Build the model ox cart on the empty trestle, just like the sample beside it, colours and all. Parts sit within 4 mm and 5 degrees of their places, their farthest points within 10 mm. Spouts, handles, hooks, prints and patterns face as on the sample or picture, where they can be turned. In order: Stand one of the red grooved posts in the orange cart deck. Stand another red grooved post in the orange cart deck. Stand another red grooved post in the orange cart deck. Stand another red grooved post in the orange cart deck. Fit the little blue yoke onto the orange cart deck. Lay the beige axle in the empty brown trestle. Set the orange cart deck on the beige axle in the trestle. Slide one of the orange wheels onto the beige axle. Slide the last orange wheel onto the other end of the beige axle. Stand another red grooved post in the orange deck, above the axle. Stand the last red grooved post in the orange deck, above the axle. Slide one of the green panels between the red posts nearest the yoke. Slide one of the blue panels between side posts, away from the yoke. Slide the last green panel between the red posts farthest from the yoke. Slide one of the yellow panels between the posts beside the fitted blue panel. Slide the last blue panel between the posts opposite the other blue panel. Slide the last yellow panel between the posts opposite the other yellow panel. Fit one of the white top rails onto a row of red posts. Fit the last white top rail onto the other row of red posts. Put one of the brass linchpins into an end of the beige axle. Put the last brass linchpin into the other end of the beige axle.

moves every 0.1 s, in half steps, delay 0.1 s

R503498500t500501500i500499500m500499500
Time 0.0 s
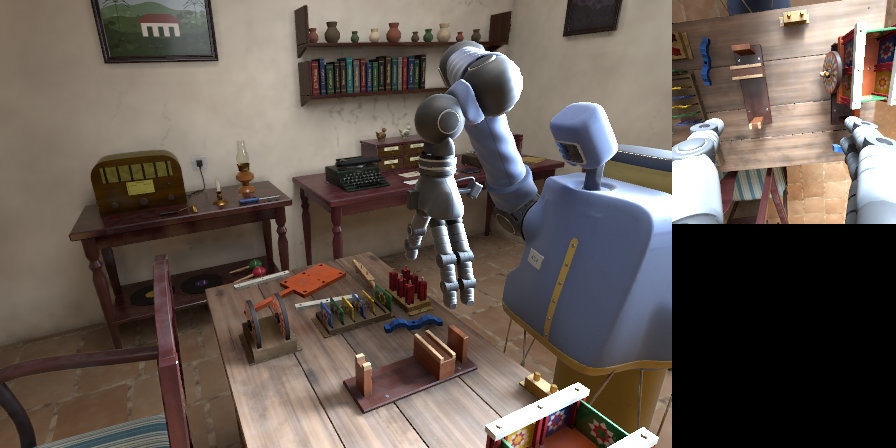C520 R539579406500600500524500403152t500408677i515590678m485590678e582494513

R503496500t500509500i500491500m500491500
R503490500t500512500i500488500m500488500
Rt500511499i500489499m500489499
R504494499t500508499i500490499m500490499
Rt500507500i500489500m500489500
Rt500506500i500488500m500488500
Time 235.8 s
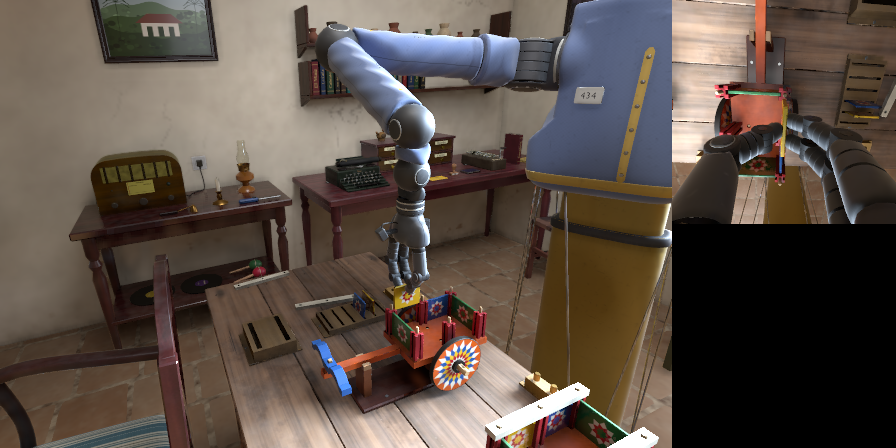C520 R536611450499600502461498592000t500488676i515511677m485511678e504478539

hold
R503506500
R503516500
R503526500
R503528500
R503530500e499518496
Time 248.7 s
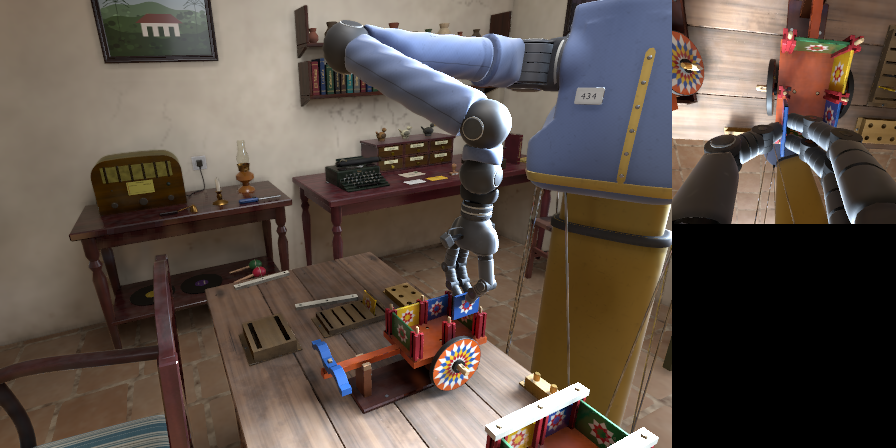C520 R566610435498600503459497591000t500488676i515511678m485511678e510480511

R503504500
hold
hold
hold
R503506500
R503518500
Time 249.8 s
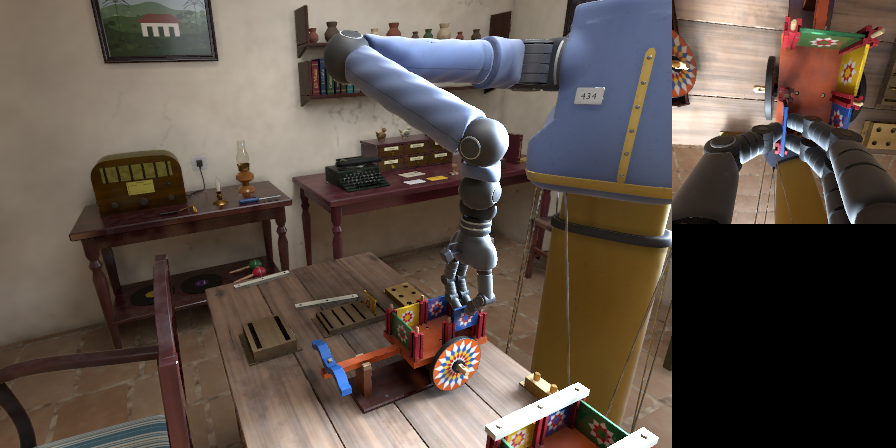C520 R566619435498600503459497591000t500488676i515511677m485511678e510487509

R503530500e499520499
R503522500e497516503
R503514500e497514506
R504510501e496508507
R503498500t500508497i500493498m500494498
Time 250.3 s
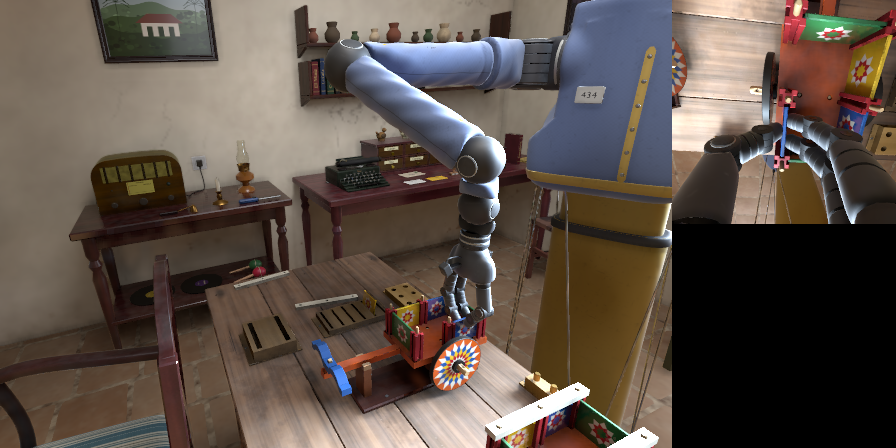C520 R566626435498600503459497591000t500488676i515511677m485511678e510491508

Rt500503499i500498499m500498499
Rt500499500i500501500m500501500
Rt500498500i500502500m500502500
Rt500497500i500503500m500503500
Rt500497500i500503500m500503500
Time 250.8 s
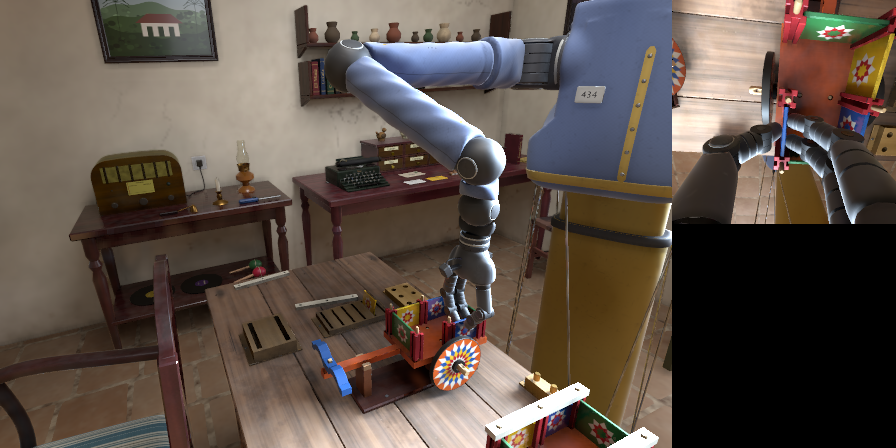C520 R566626435498600503459497591005t500486677i515513678m485513678e510490508

Rt500497500m500503500
hold
hold
Rt500499500
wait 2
R503486500
R501472501
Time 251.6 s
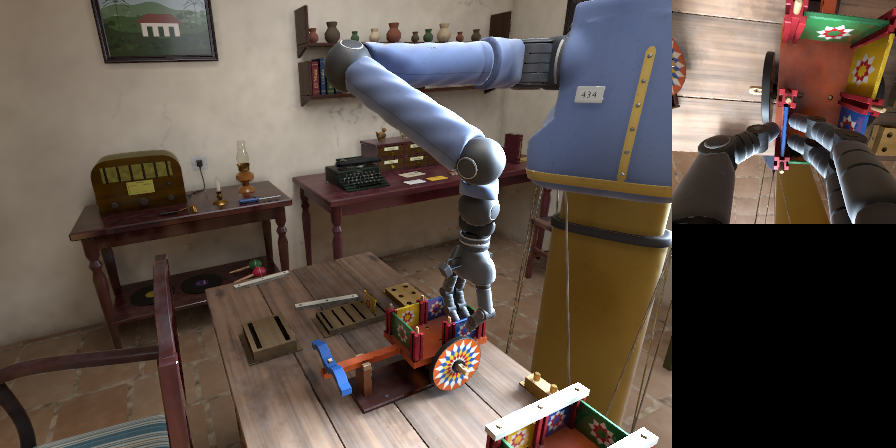C520 R566626435498600503459497591011t500482677i515516678m485516678e510490508

R499450507500504500500
R493436516500510500500
R479442533499520501500
R469462548499532499500
R462480558499538499500e481492585
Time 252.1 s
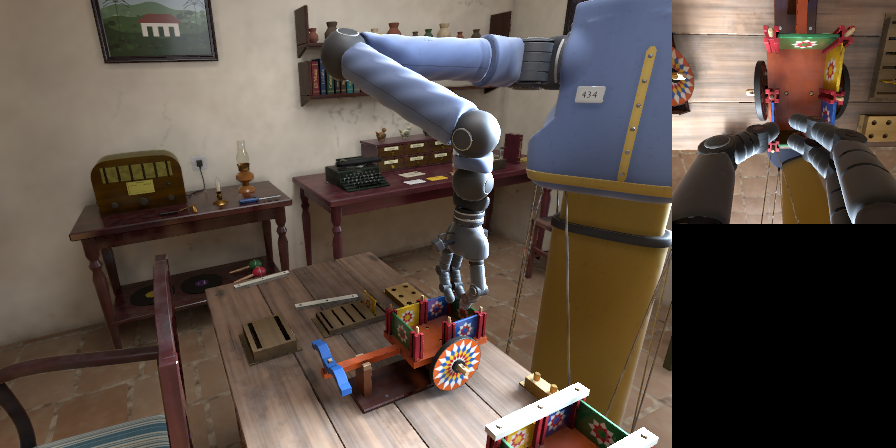C520 R561612441499600501472498596011t500482677i515516678m485516678e507483520

R461492560500538500500
R464498557500538500500
R462498555500538500500
R464498557500538500500
R464498557500538500500
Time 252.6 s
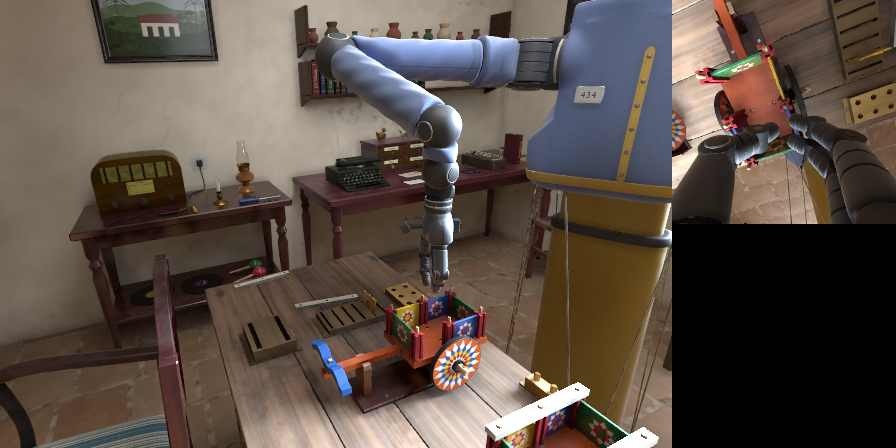C520 R551612456500600501504499600011t500482677i515516678m485516678e503483538

R462498558500538500500e496502583
R462496558500538500500
R462496558501538501500
R464498557501538501500
R464498557500538500500
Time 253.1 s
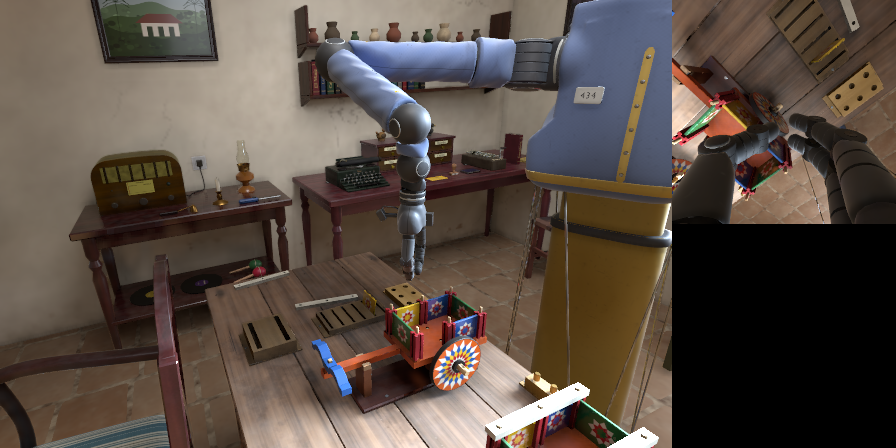C520 R539612473500600500543499591011t500482677i515516678m485516678e503485564

R464498557500536500500e508504586
R462498558500538500500
R464498557500538503500
R462508558500538503500
R464520557500538500500
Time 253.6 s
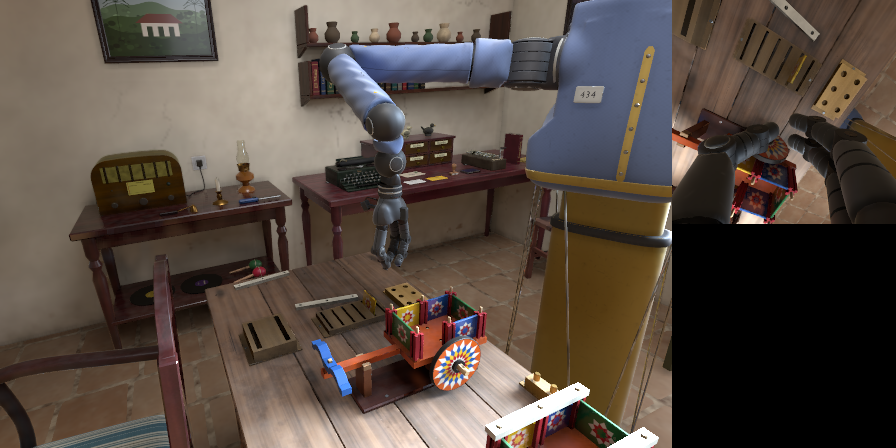C520 R528613489500600499571500570011t500482677i515516678m485516678e506487585

R465546555500536500500
R466568551500534503500e513530549
R473582544500528503500e507532530
R479582533500522500500e506532517
R486574526500518500500
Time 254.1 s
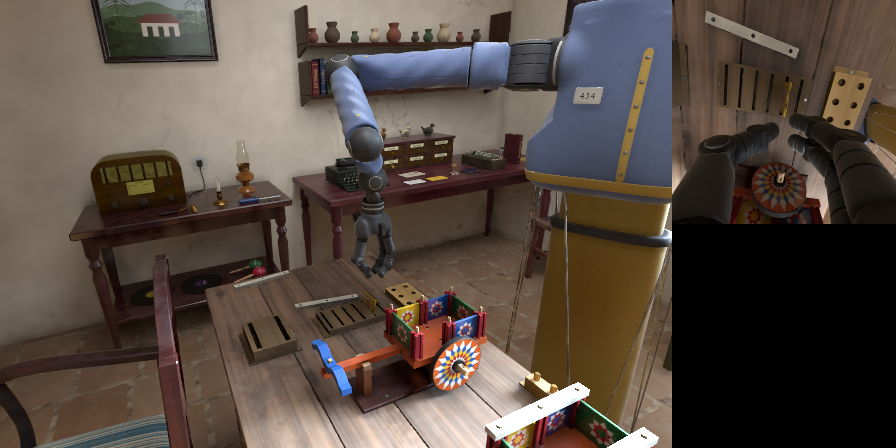C520 R520629500500600499587500549011t500482677i515516678m485516678e508493595

R489562520499514501500
R493544516499510501500
R497530511499506501500
R499516507499504501500
R501508504
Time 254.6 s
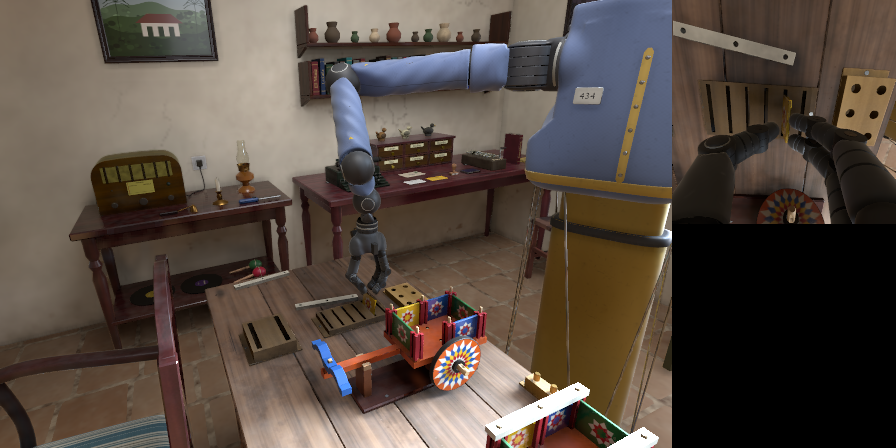C520 R517643505500600499592500540011t500482677i515516678m485516678e509500596

hold
hold
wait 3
R501504501
R500512500501498501500
R501518499
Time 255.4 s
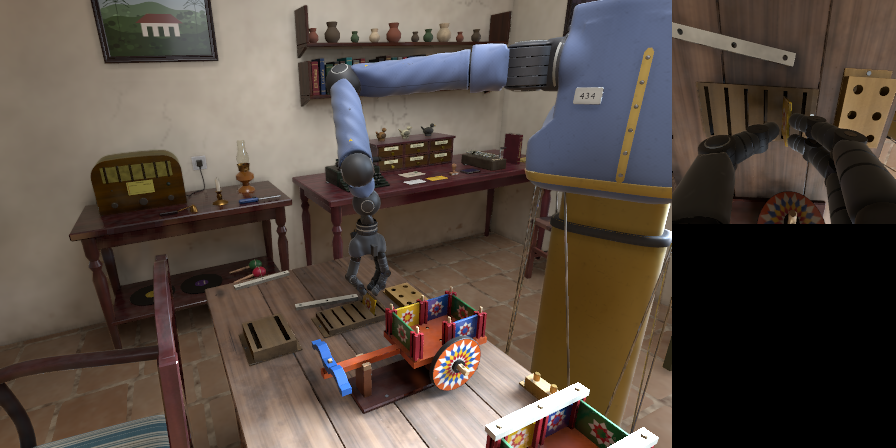C520 R517644505500600499592501539011t500482677i515516678m485516678e509500597

R503520500500500500500
R504518501500502500500
R506510503
R506502500500502500500
hold
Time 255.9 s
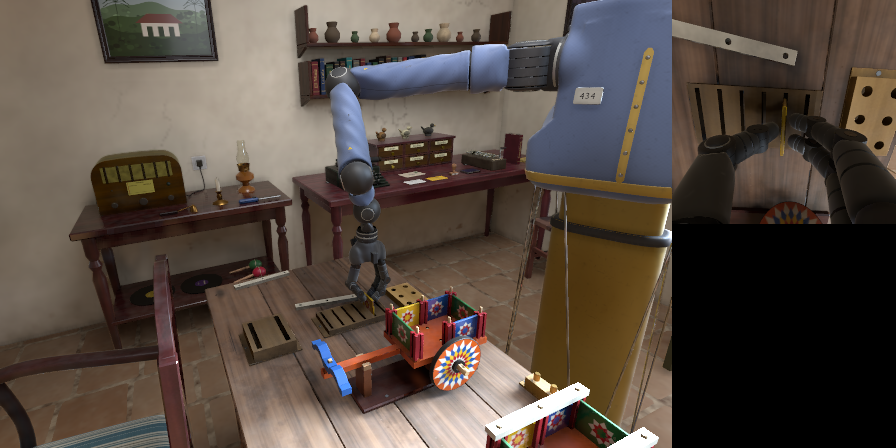C520 R517650505500600500592500539011t500482677i515516678m485516678e508503594

hold
Rt500504500i500496500m500495500
Rt500505500i500495500
Rt500505500m500494500
Rt500505500i500495500m500494500
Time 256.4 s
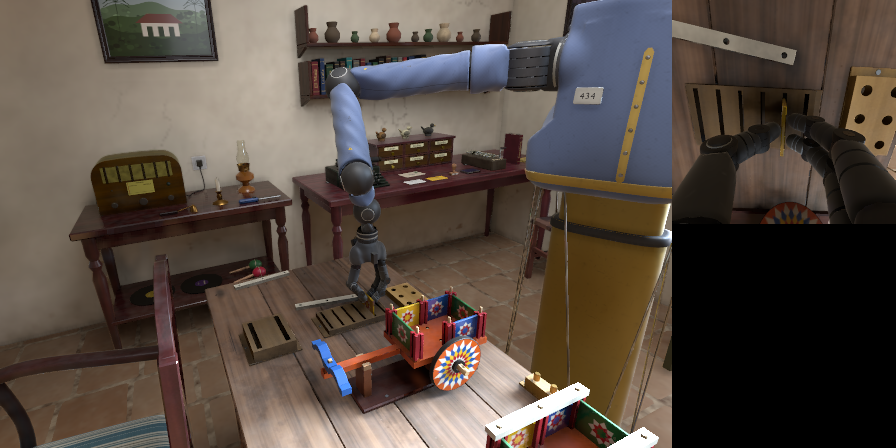C520 R517650505500600500592500539004t500486677i515512678m485513678e508503594

Rt500501499i500499499m500499499
Rt500505497i500496498m500496497
Rt500510495i500494497m500493496
Rt500512495i500492497m500491497
hold
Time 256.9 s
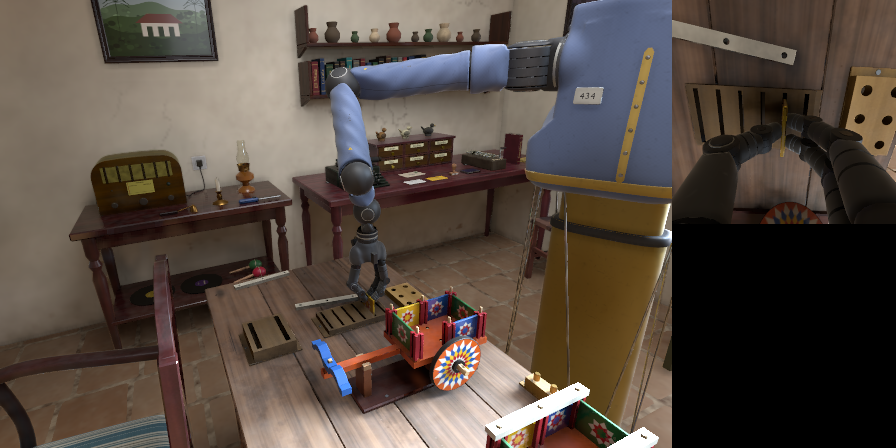C520 R517650505500600500592500539001t500487676i515511678m485511678e508503594

Ri500492497m500491497
hold
hold
R503486500
R501472501
R501450501e504478518
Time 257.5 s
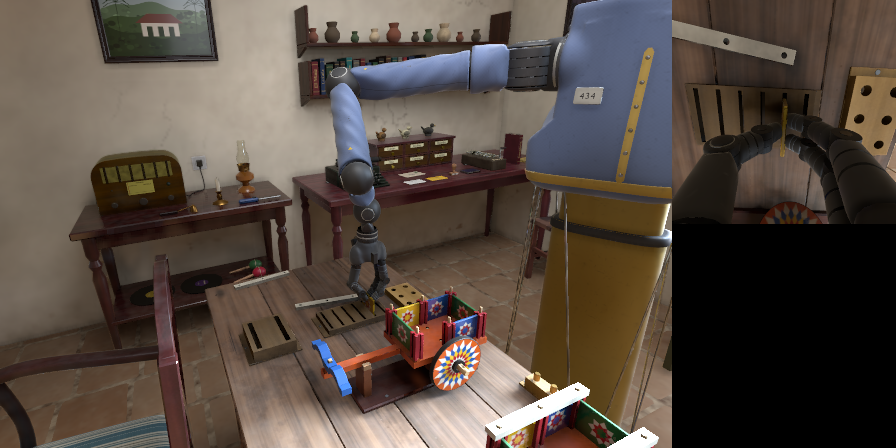C520 R517649505500600500592500539000t500488676i515511678m485511678e508503595

R503430500e506472523
R504410499e507466530
R503398500e510466530
R503390497e511462531
R506392494500496500500e510466521
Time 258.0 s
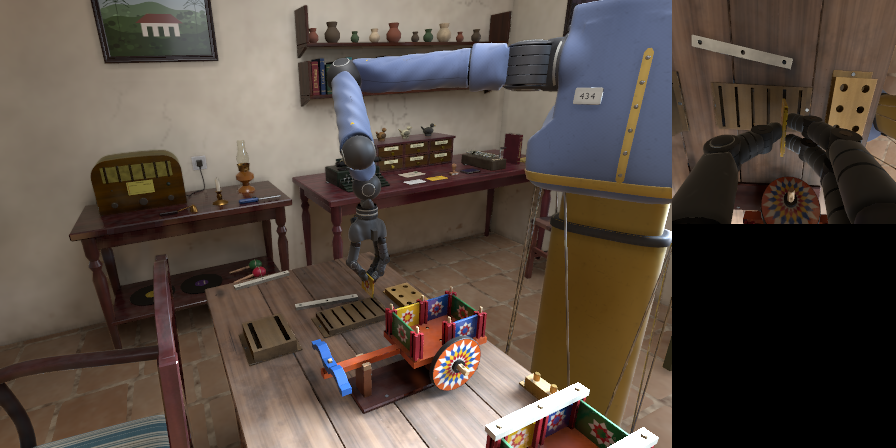C520 R517626505500600499592501539000t500488676i515511678m485511678e511493603

R508398483501490501500e503466503
R514404469503482500500e496468484
R520430452501472499500e488472458
R525460440501466499500e483480438
R527482433503464500500e477482429
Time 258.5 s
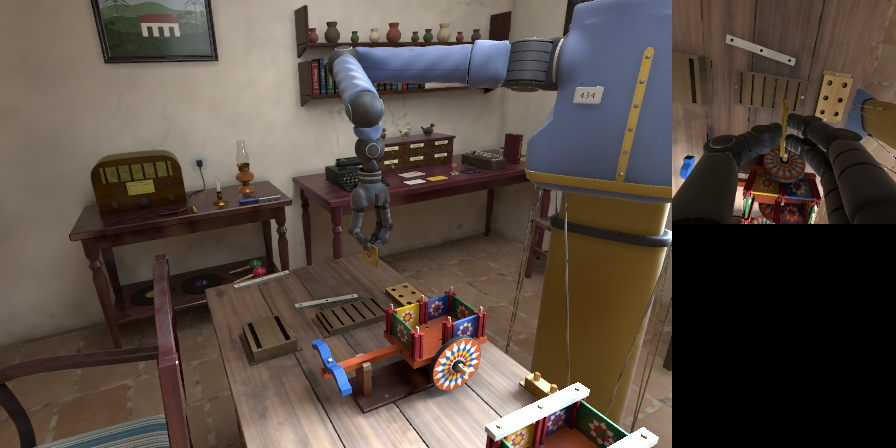C520 R519605499499600499586501550000t500488676i515511678m485511678e510486601

R528492435503462500500e480488421
R528496435501462499500e483492429
R529496436500462497500e487494428
R528494438500464500500
R529496436500464500500
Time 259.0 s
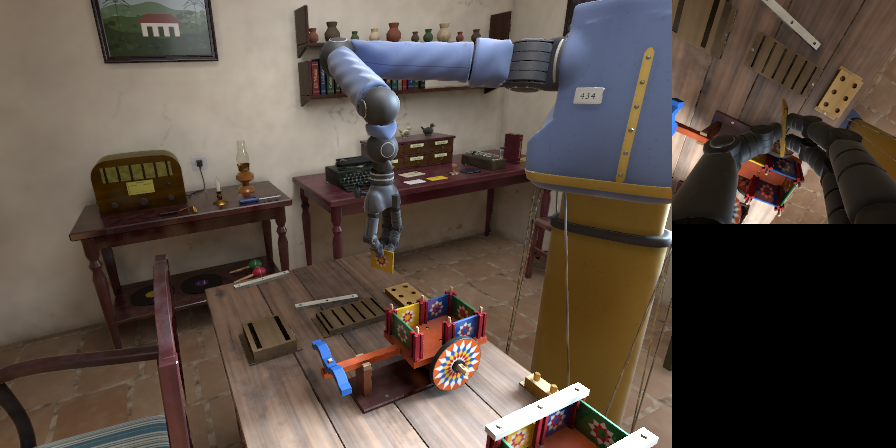C520 R527603480501600501562499579000t500488676i515511678m485511678e504481575

R529496436500462500500
R527496436500462500500
R528496435500462500500
R529496436500464500500e498490428
R528496438500464500500
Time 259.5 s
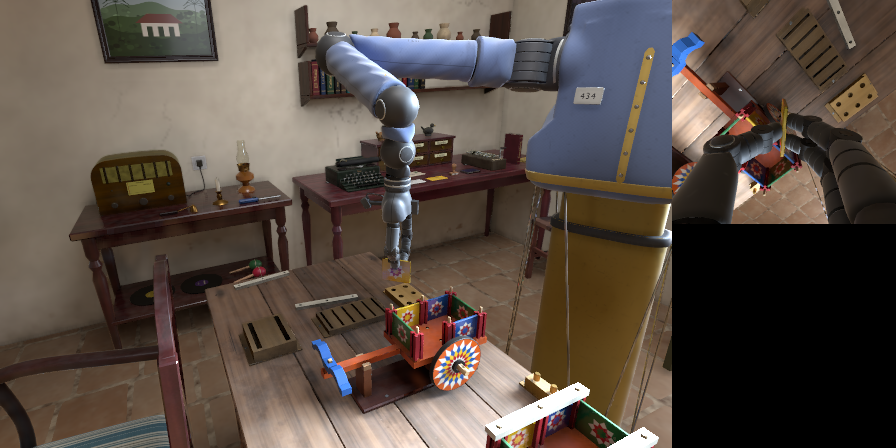C520 R533603463500600502530499595000t500488676i515511678m485511678e503479554

R528496438500464500500
R529496436500462500500
R527496436500464500500
R527496436500464500500e510490431
R528496438499464501500e512490431
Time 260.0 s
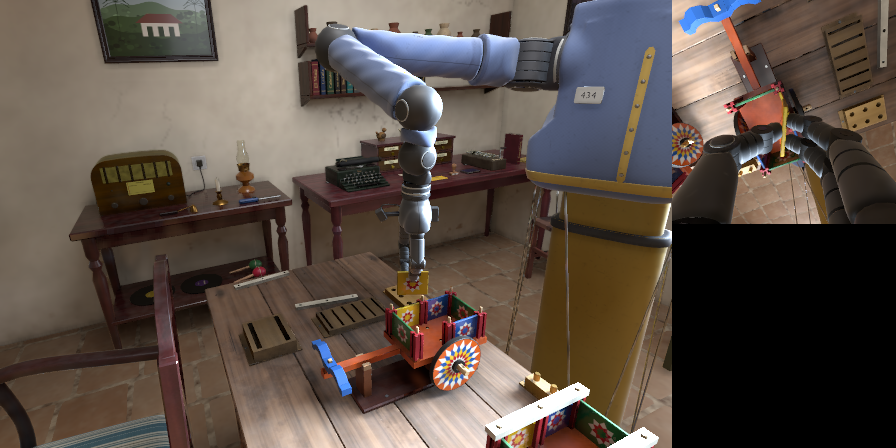C520 R540602446500600502497498600000t500488676i515511678m485511678e505476534

R528496440499464501500
R525498446500468500500
R521504453500472500500
R517506463500478500500
R513510473500484500500
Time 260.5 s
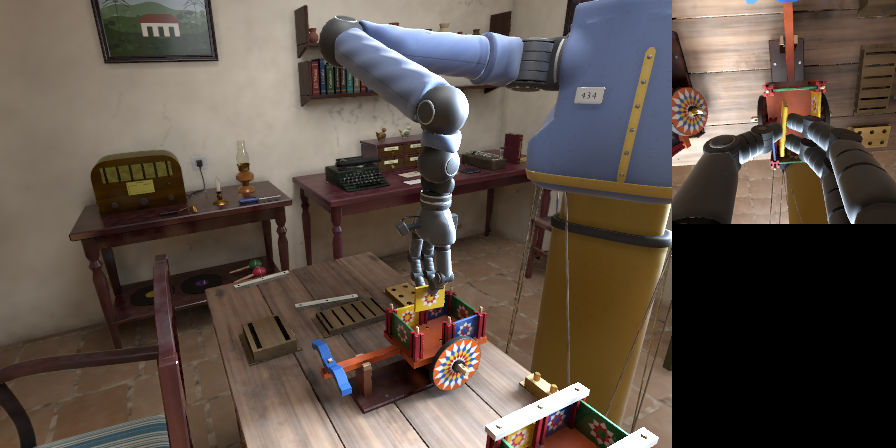C520 R545603431499600502468497595000t500488676i515511678m485511678e508476519

R511510480499488501500
R508508489
R507504496500496500500
R504500499500498500500
hold
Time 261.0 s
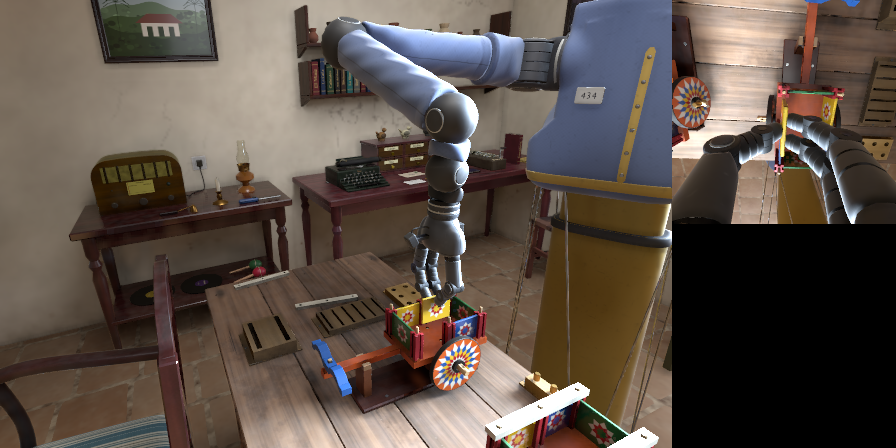C520 R547606427498600502460497592000t500488676i515511678m485511678e509477515

hold
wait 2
R499504499501500501500
R497510497504500501500
R500514497
R501516499
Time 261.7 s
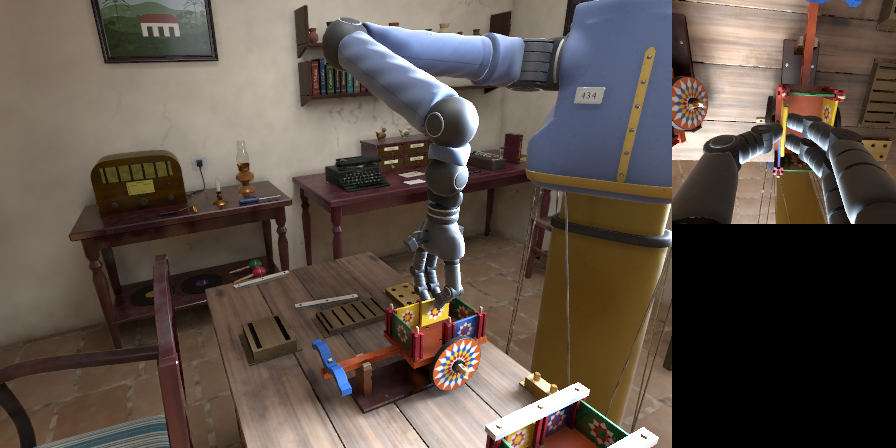C520 R546608427498600504460495592000t500488676i515511678m485511678e509478513

R501514501
R501508501
R503504500
R506504500
hold
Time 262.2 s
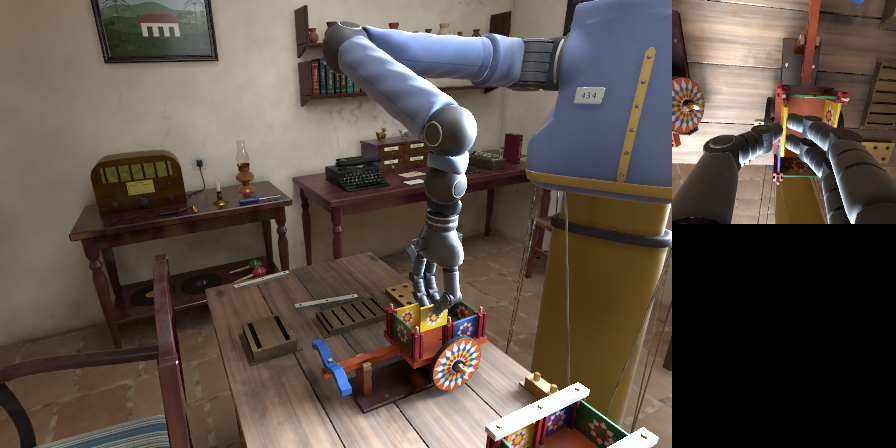C520 R546611427498600504460495592000t500488676i515511678m485511678e509480512

hold
hold
R503506500
R503516500
R503524500
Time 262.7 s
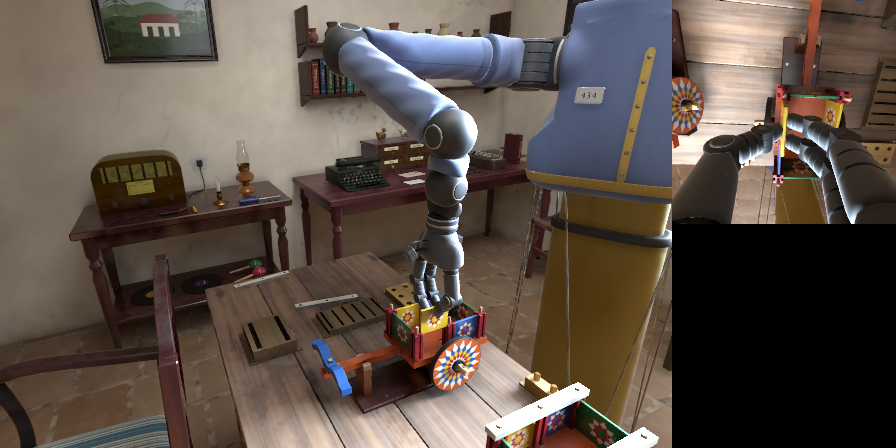C520 R546612427498600504460495592000t500488676i515511678m485511678e509481512

R503528500
R503530500e503518489
R503530500
R504530499
R504530501
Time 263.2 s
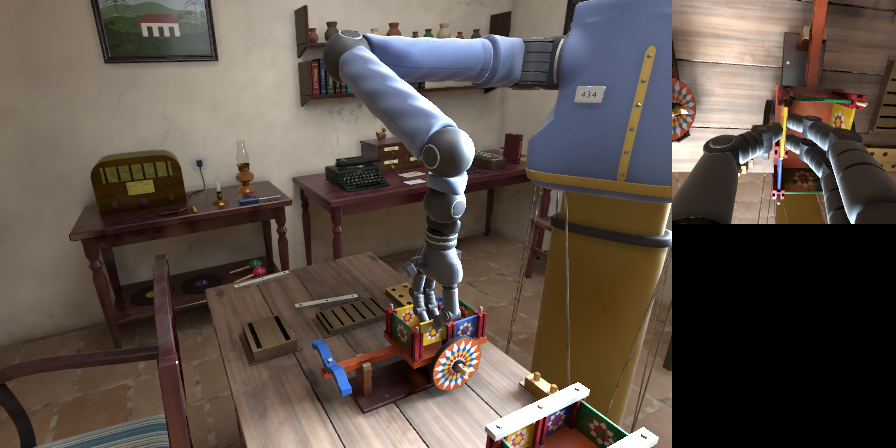C520 R546621427498600504460495592000t500488676i515511678m485511678e509485510

R503522500
R503514500
R503506500
Rt500507497i500494497m500493497
Rt500502499i500498499m500498499
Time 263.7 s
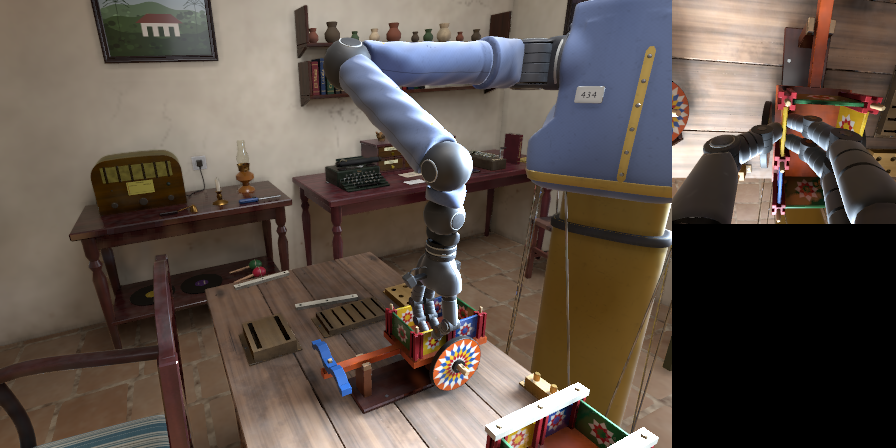C520 R546626427498600504460495592000t500488676i515511678m485511678e509489509

Rt500499500i500501500m500501500
Rt500498500i500502500m500502500
Rt500497500i500503500m500503500
Rt500497500i500503500m500503500
Rt500498500m500503500
Rm500503500
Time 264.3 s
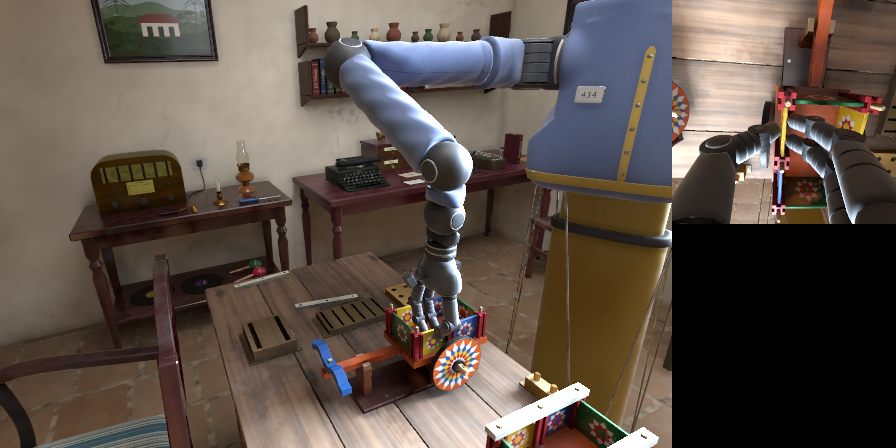C520 R546626427498600504460495592009t500483676i515515678m485515678e509489509

Rt500499500i500501500
Rm500501500
Ri500501500
hold
hold
R503486500
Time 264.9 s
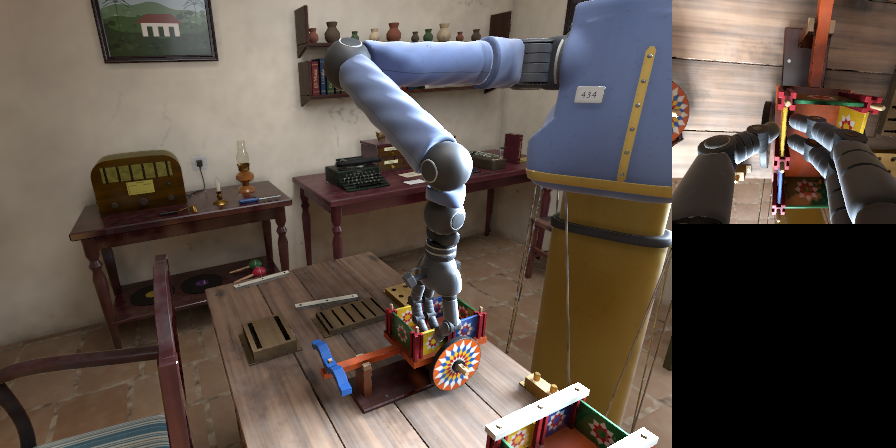C520 R546626427498600504460495592011t500483676i515516678m485516678e509489509

R501472501t500495500i500504500m500504500
R494454514500502500500t500489500i500511500m500511500
R485444530
R468452558500502500500
R452470579500504500500e478480596
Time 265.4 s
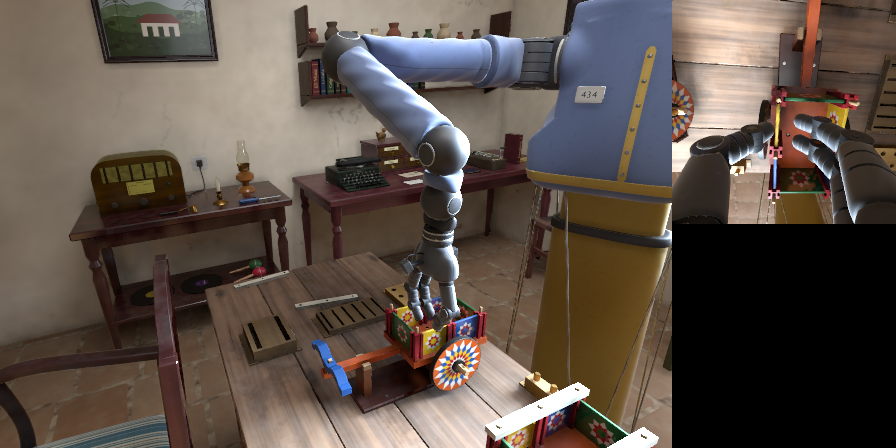C520 R543616431498600504461496592030t500473676i515525678m485525678e507483519

R445486592500506500500e479488606
R444492594499506499500e484496610
R445496592e486502613
R445498592500504500500e491504612
R444498591500506500500e496504609
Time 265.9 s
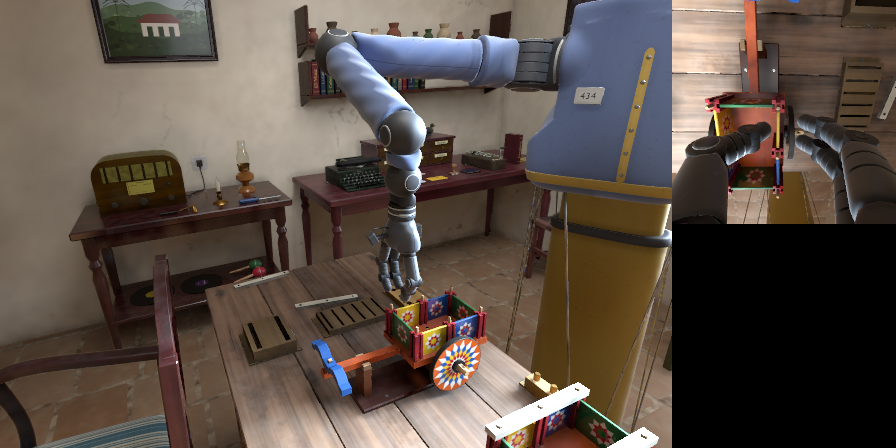C520 R529614453499600502465497593033t500472676i515527678m485527678e503481543

R445498592e501504610
R445498595500504500500e506508607
R444496594500506500500e509506607
R444498591
R444500591500504500500
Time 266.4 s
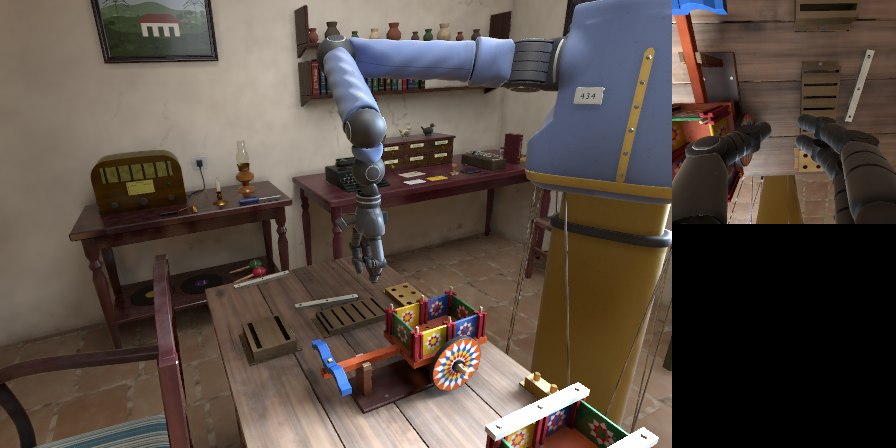C520 R512614480499600501469499595033t500472676i515527678m485527678e505482578

R445510592500504500500
R448520589499506501500
R451540584e520520573
R455554574500504500500
R464568562500504500500
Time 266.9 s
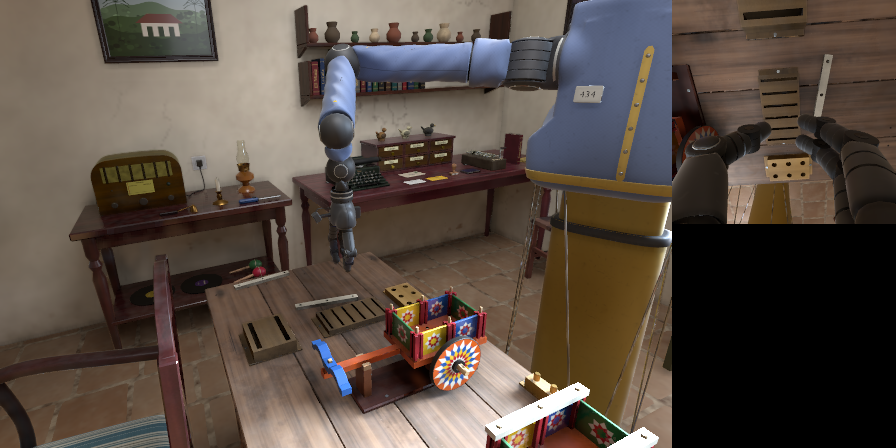C520 R497621504500600500473500596033t500472676i515527678m485527678e510487600

R469580557
R472586548499502501500
R475582543
R480572537499502501500e504538510
R486558531e507546516
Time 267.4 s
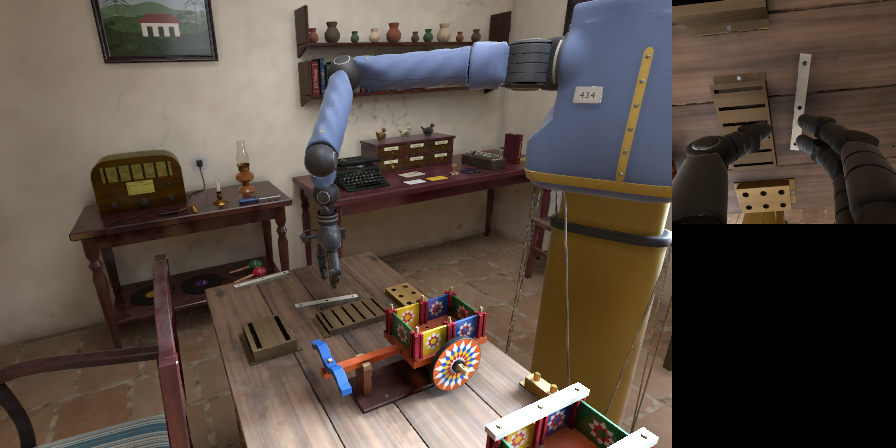C520 R488643518501600500475500597033t500472676i515527678m485527678e511496604

R490544524499502501500e509548517
R493532518
R496520510
R500508503
hold
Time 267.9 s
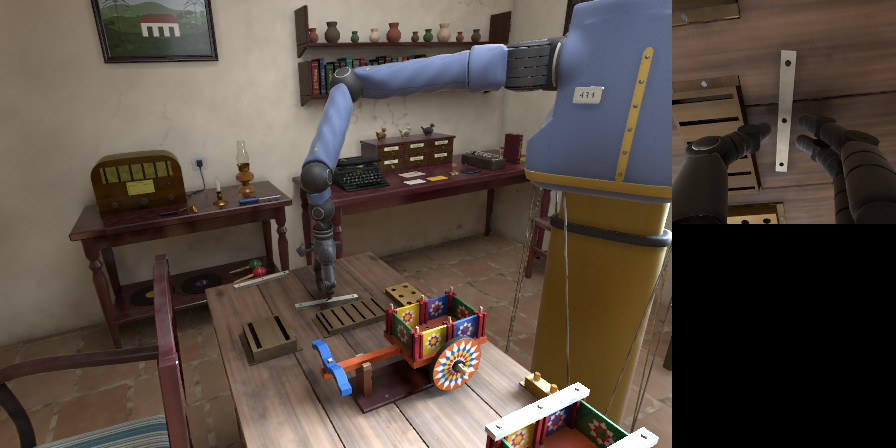C520 R486653523500600500476500597033t500472676i515527678m485527678e512503606

R503498500
hold
hold
hold
R501506499
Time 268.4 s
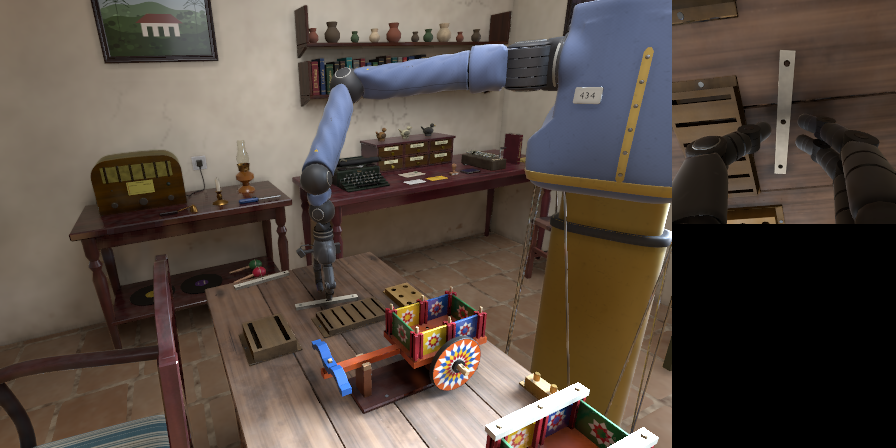C520 R485654523500600499476501597033t500472676i515527678m485527678e512503606

R501516499
R501522499
R501524499500502503500
R503520500
R504514501
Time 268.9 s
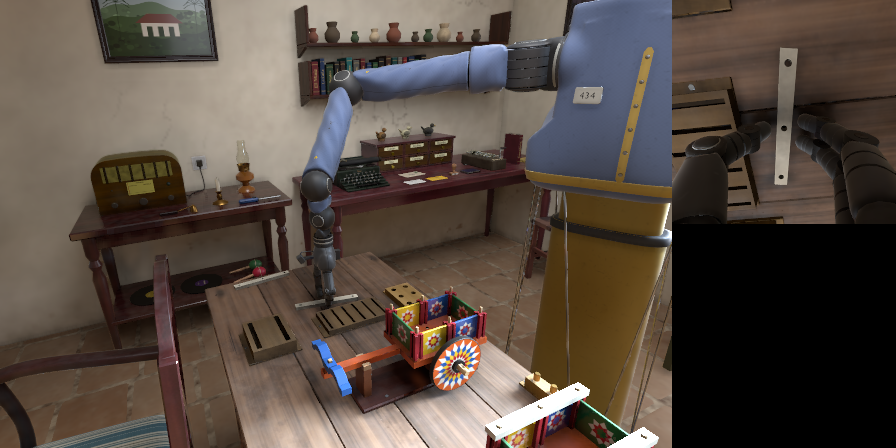C520 R485660522499600500477500597033t500472676i515527678m485527678e512505604

hold
hold
Rt500504500i500495500m500495500
hold
Rt500504500
Rt500504500i500495500m500495500
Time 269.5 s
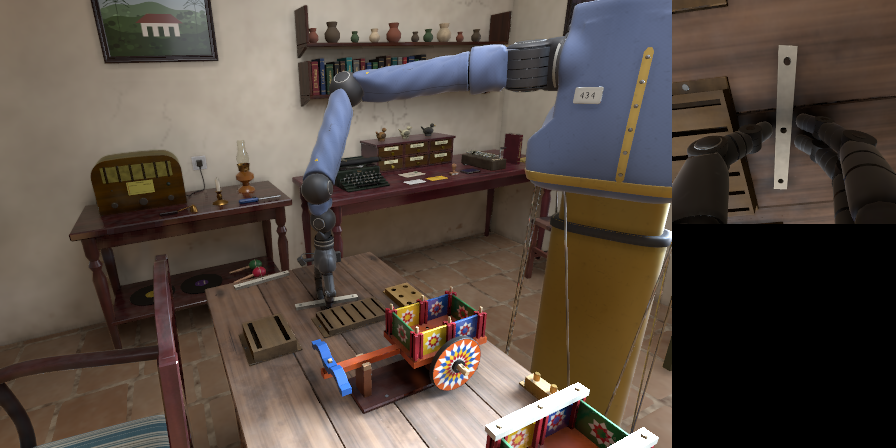C520 R485661523499600500477500597027t500474676i515524678m485524678e511506603

Rt500504500i500495500m500495500
Rt500504500i500495500m500495500
Rt500504500i500495500m500495500
Rt500499500i500501500m500499500
Rt500504499i500497499m500497499
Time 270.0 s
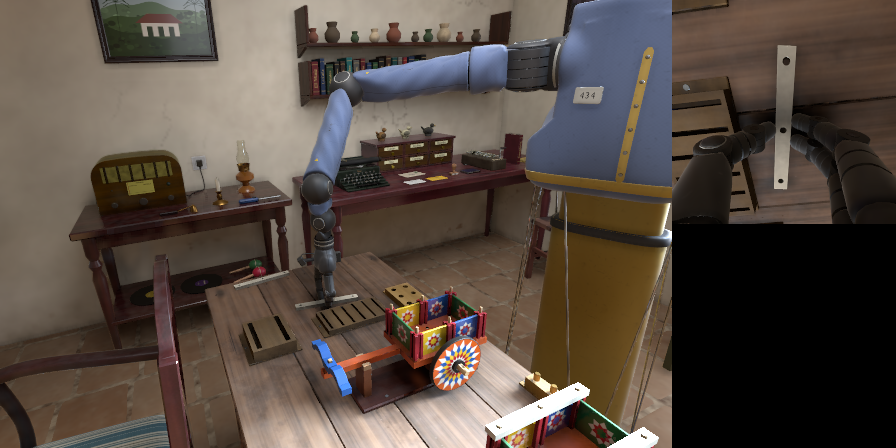C520 R485661523499600499477500597018t500478677i515518678m485519678e511506603

Rt500509496i500493497m500494497
Rt500513495i500490496m500491496
hold
Rt500512496
hold
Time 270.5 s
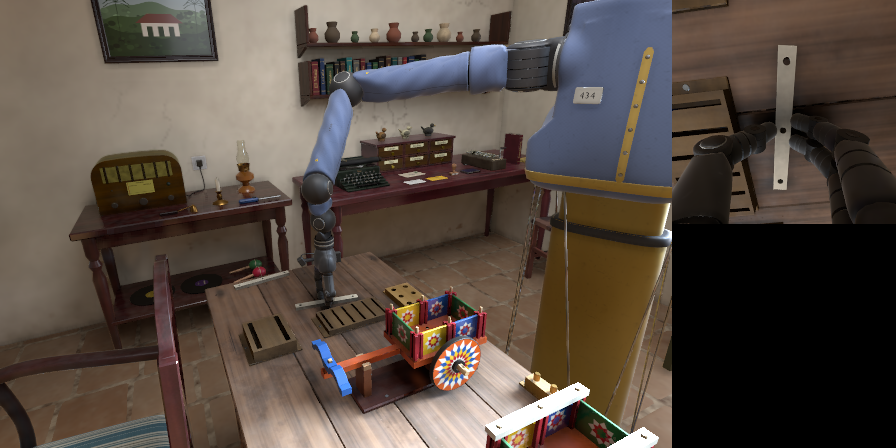C520 R485661523499600499477500597016t500479676i515517677m485518677e511506603

hold
R503488500
R501476499
R506456494500498500500
R514440486
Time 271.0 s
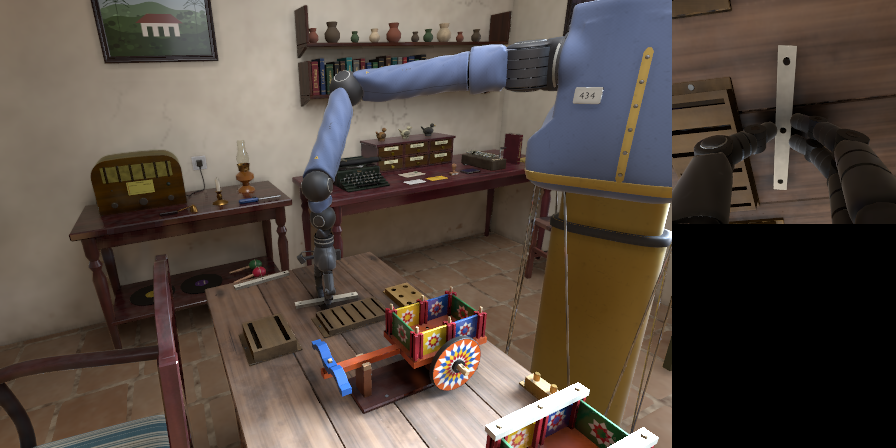C520 R485658522499600499477500597015t500479676i515517677m485518677e512505604

R531432469500498500500
R545430452500496500500e493478484
R556436437501496499500
R563444430501496499500
R565454429501496499500
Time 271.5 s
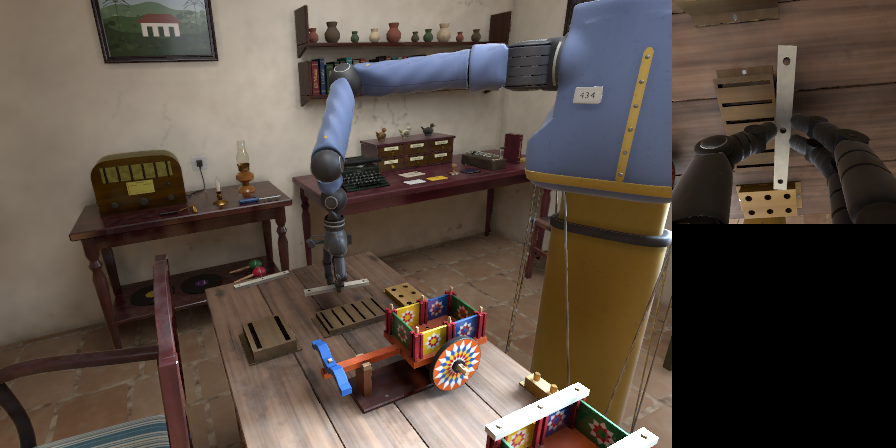C520 R495641511499600499474501597015t500480676i515517677m485518677e511500604

R565456429500494500500e483490446
R566456428500494500500e481486439
R569456428501494499500
R569458428501496499500
R566456428500496500500
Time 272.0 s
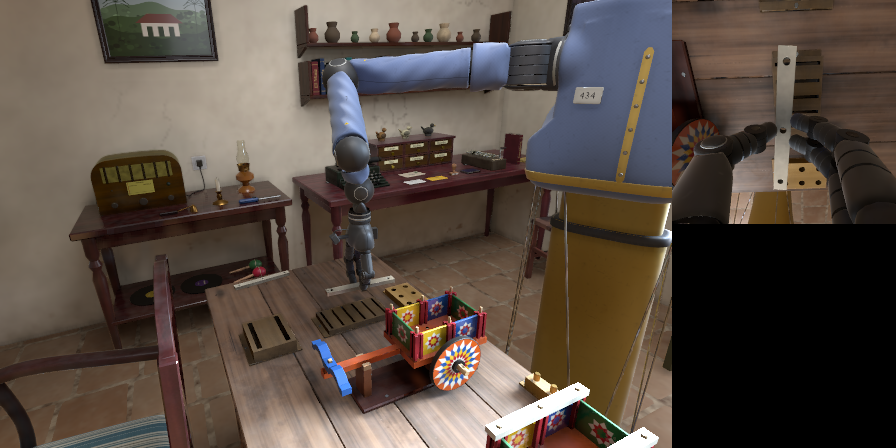C520 R514629490499600500469500595015t500480676i515517677m485518677e506496586

R566458428500494500500e484486431
R569456428
R566456428500496500500
R566458430500494497500e493484425
R565460429500494497500e494482424
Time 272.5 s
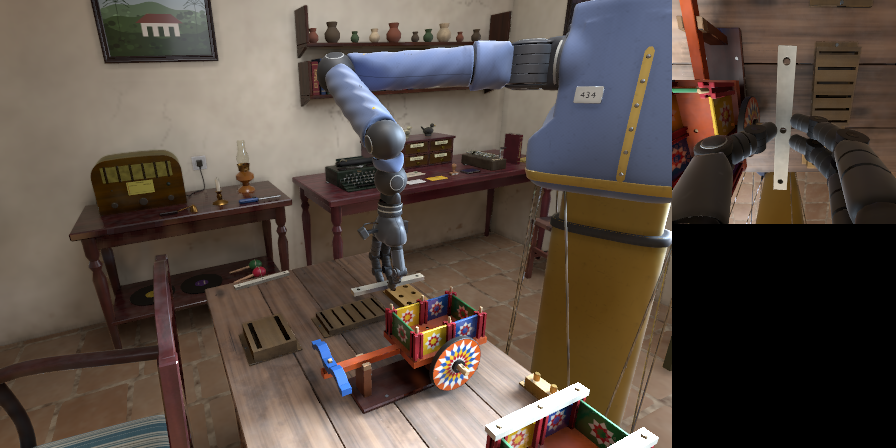C520 R532618470499600500465500594015t500480676i515517677m485518677e502492565

R560468436500496500500e497488426
R553476446500496500500e500496435
R544484456e501494445
R534494466500498500500e500498460
R524500476500498500500
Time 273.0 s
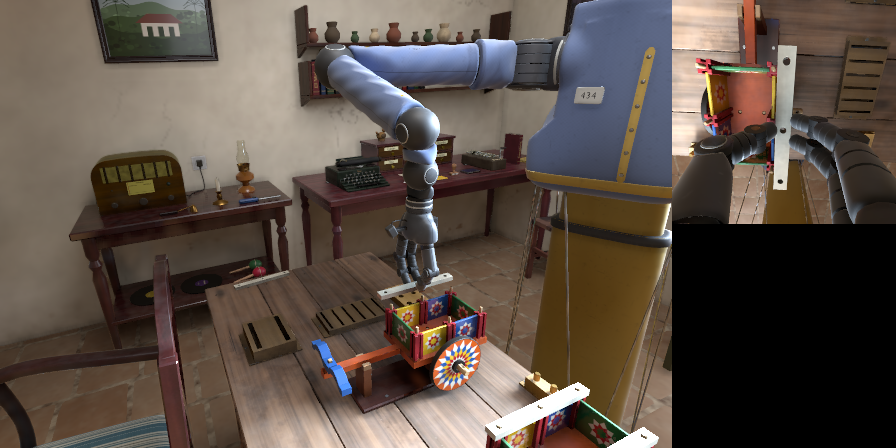C520 R544613457499600500462500592015t500480676i515517677m485518677e502489547

R515504487
R508502494
hold
hold
hold
hold
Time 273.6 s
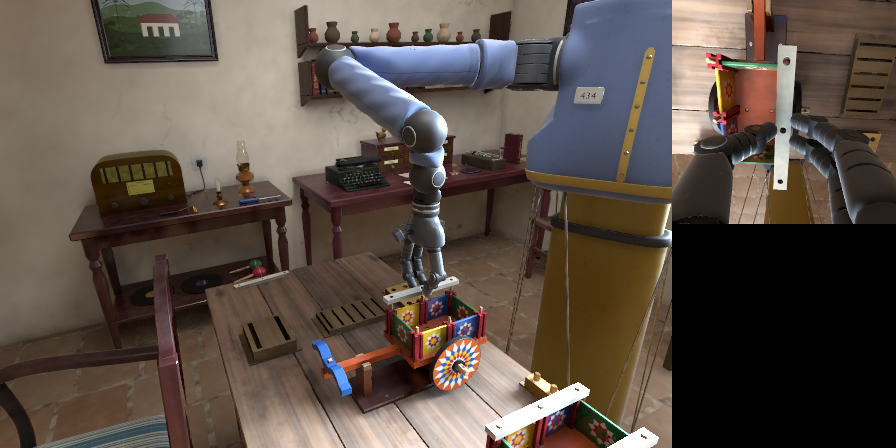C520 R546614455499600500461500592015t500480676i515517677m485518677e502490544

hold
R504500499
R504504499497500500500
R504508501
R504508504
R504508501
R504508499
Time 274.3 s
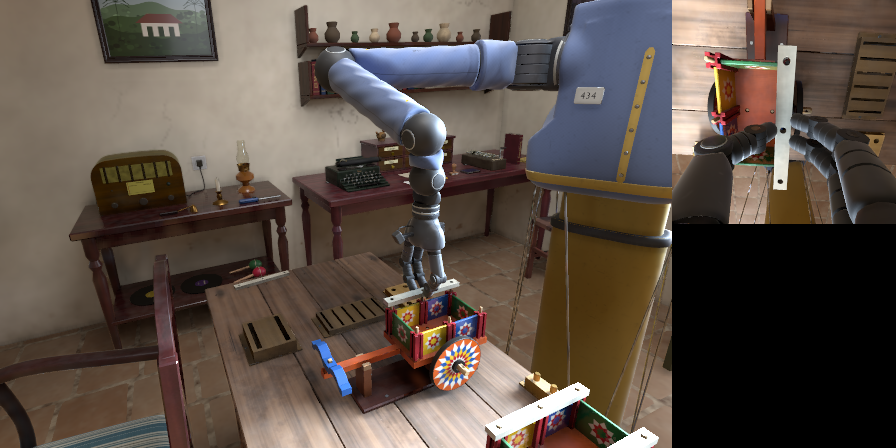C520 R546616455500600499461501592015t500480676i515517677m485518677e502491545

R504510499
R503508500
R503508500
R503508500
R504508501
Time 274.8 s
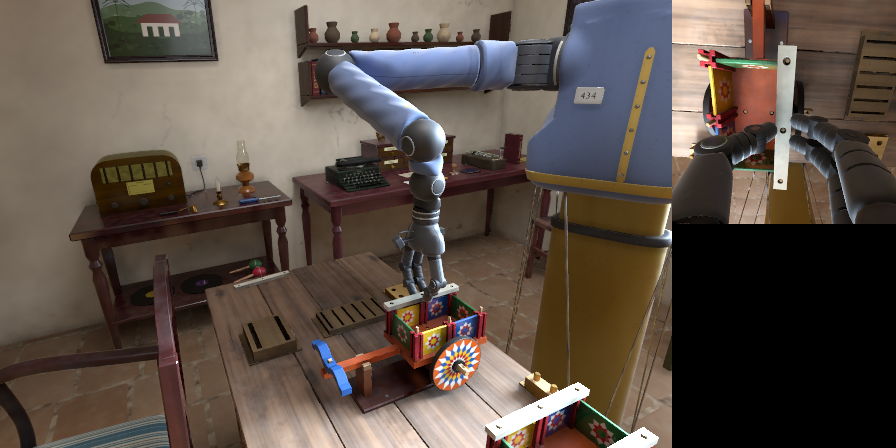C520 R546619455499600499461501592015t500480676i515517677m485518677e502493544

R504508501
R504510501
R503508500
hold
R503498500500500500500
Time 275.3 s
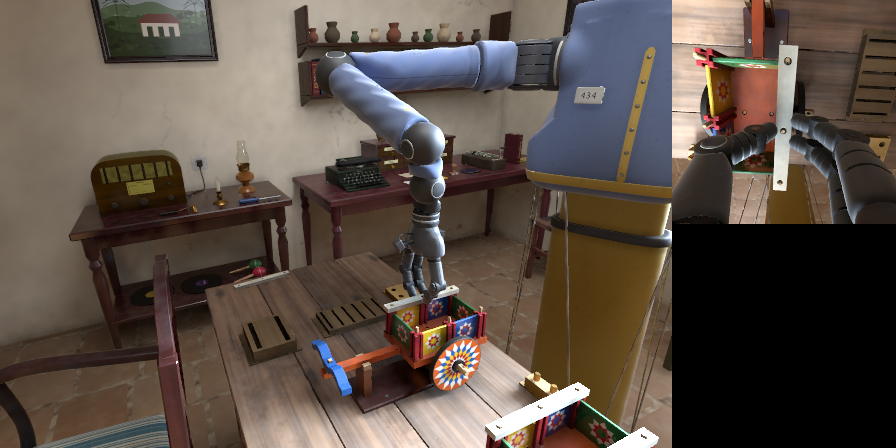C520 R546620455499600498461501592015t500480676i515518677m485518677e502494544

hold
hold
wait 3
R504498501
Rt500509497i500493498m500494499
Rt500503499i500498500m500498500
